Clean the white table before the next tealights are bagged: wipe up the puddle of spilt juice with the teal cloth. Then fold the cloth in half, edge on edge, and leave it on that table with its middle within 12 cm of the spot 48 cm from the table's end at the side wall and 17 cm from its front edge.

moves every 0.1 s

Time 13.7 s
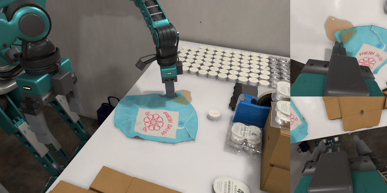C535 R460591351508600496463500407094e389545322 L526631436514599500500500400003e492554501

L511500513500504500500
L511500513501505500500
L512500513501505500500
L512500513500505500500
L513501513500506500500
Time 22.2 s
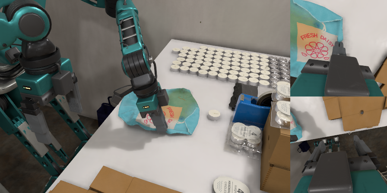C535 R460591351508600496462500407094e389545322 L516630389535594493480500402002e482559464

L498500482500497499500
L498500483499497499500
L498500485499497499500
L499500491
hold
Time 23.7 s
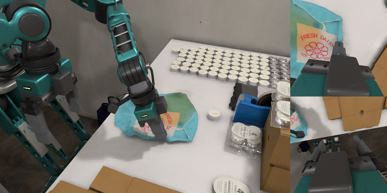C535 R460591351508600496463500407094e389545322 L515630383536593494485500401002e475560454

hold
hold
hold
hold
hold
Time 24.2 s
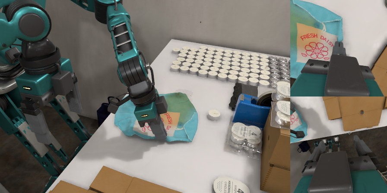C535 R460591351508600496462500407094e389545322 L515630383536593494485500401002e475560454

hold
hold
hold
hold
L499499494498501499500
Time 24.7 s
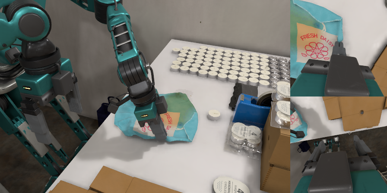C535 R460591351508600496463500407094e389545322 L515630382536593494484500401002e475560454

L499499488495503498500
L498499486494504498500
L498499487493503498500
L498498487493503499500e503498502
L498498487494504500500e501498500
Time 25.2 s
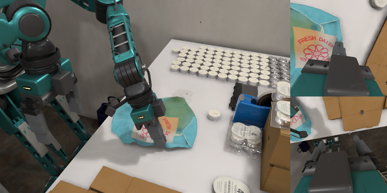C535 R460591351508600496463500407094e389545322 L514629375538590481478489403002e475561454

L498498486494505500500
L498499486494505500500
L498500487494504500500
L498499489495504500500
L499499493497503500500
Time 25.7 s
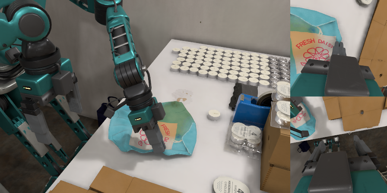C535 R460591351508600496463500407094e389545322 L513629368536588469470480407002e475562454

hold
hold
hold
hold
hold
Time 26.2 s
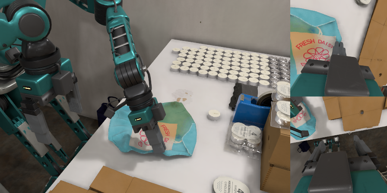C535 R460591351508600496463500407094e389545322 L513629368536588469470479407002e474562454

L500500500500500500526
hold
hold
hold
hold
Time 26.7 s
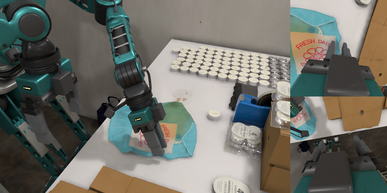C535 R460591351508600496463500407094e389545322 L513629368536588469470479407028e474562454

hold
L500494500
L500484500
L501474505501499501500
L502468514502498502500
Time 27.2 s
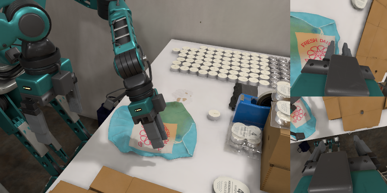C535 R460591351508600496463500407094e389545322 L514620370536588470471480407028e477558456

L504473527504496503500e519478521
L506486540506494505500
L507496548507493507500
L507500551507492508500
L507500551508492508500e513493533
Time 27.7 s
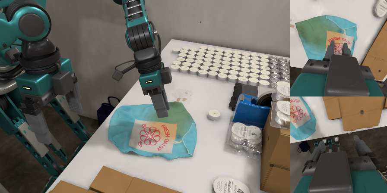C535 R460591351508600496463500407094e389546322 L517615393528594484484488402028e487551472

L507500551507492508500e512493531
L507500551507492508500e510495533
L507501551507492508500e508497532
L506505544506492507500
L504516534504494506500
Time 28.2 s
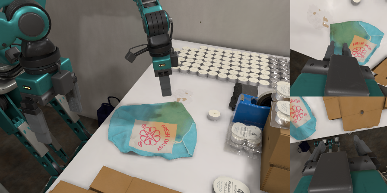C535 R460591351508600496463500407094e389545322 L520615417518598497498498400028e492549489

L503523521503496504500
L502522509
L500515502
L500508500
hold
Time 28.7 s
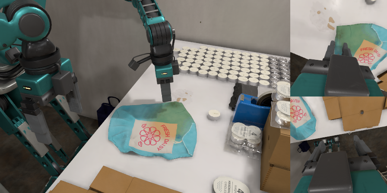C535 R460591351508600496463500407094e389545322 L521624423514599500502500400028e492554491

hold
hold
L499505499
L500511498
L500514498
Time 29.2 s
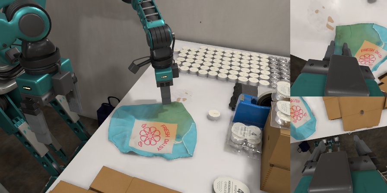C535 R460591351508600496463500407094e389545322 L521627422514599500502500400028e492555491

L500514498
L500513499
L501511499
L501506499
L500504500500501500490
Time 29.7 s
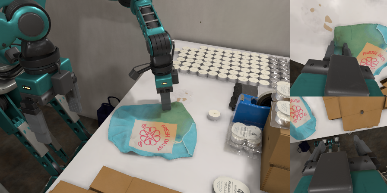C535 R460591351508600496463500407094e389545322 L521632422514599500502500400028e491558489

L500504500500501501490
L500504500500500501490
hold
L499504501500500500491
L499504501500500500491
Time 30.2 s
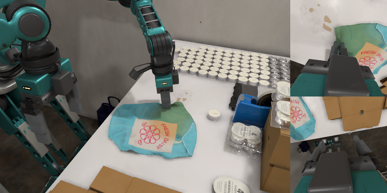C535 R460591351508600496463500407094e389545322 L521632421514599499501499400009e491558489

L500504502501500500495
L500504501501500500495
hold
hold
hold
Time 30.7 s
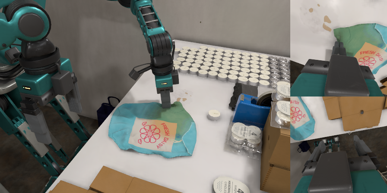C535 R460591351508600496463500407094e389545322 L521632421514599500501500400003e491558489

hold
hold
hold
hold
hold
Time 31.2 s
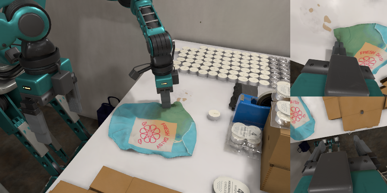C535 R460591351508600496463500407094e389545322 L521632421514599500501500400003e491558489

hold
hold
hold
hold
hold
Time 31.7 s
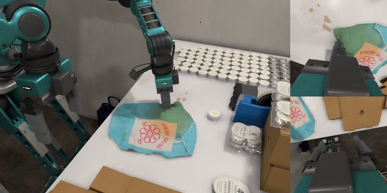C535 R460591351508600496463500407094e389545322 L521632421514599500501500400003e491558489

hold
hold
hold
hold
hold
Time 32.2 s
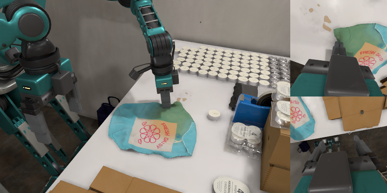C535 R460591351508600496463500407094e389545322 L521632421514599500501500400003e491558489

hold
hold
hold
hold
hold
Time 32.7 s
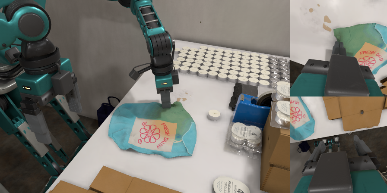C535 R460591351508600496463500407094e389545322 L521632421514599500501500400003e491558489

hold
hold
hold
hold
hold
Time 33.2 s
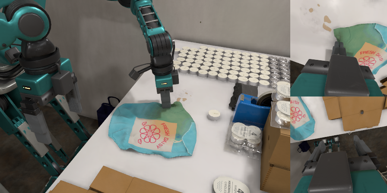C535 R460591351508600496463500407094e389545322 L521632421514599500501500400003e491558489

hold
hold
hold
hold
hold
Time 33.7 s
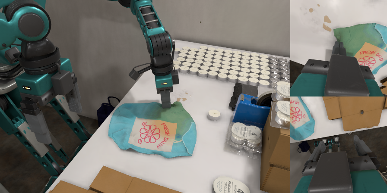C535 R460591351508600496463500407094e389545322 L521632421514599500501500400003e491558489

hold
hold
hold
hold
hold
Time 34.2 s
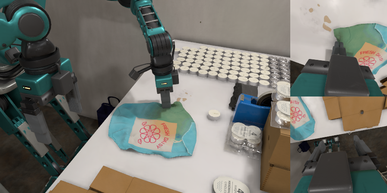C535 R460591351508600496463500407094e389545322 L521632421514599500501500400003e491558489

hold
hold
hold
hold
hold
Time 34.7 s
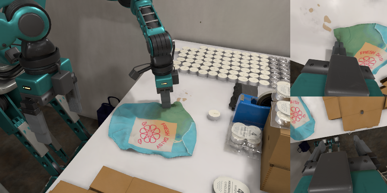C535 R460591351508600496463500407094e389545322 L521632421514599500501500400003e491558489

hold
L503501509500502500500
L506498517500505500500e504494514
L509498520501507500500
L509499519501507500500
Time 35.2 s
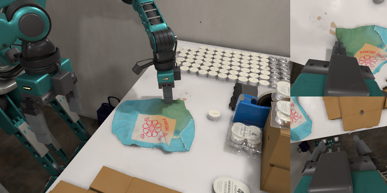C535 R460591351508600496463500407094e389545322 L524631428514599499493500400003e492556494

L508500518500506500500
L508500517500506500500
L508500516500506500500
L509500516500505500500
L509500515500505500500
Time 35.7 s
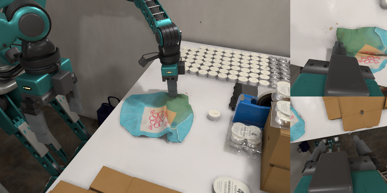C535 R460591351508600496463500407094e389545322 L528631436514599497483500401003e492556502

L508500514500506500500
L508500512500506500500
L509500512500505500500
L509500511500505500500
L509500511501505500500
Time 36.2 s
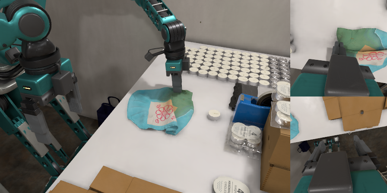C535 R460591351508600496463500407094e389545322 L533631443513599496473500404003e492556508

L509500511501505500500
L509500511500505500500
L509500510500505500500e500498504
L509500509500505500500e500498503
L509500509500505500500e499498505
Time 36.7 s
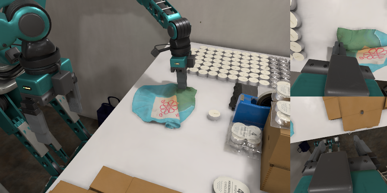C535 R460591351508600496463500407094e389545322 L538631449513599495463500407003e492556510

L509500509500504500500
L509500509500504500500
L509500509500504500500
L509501509500504500500
L509500508500504500500
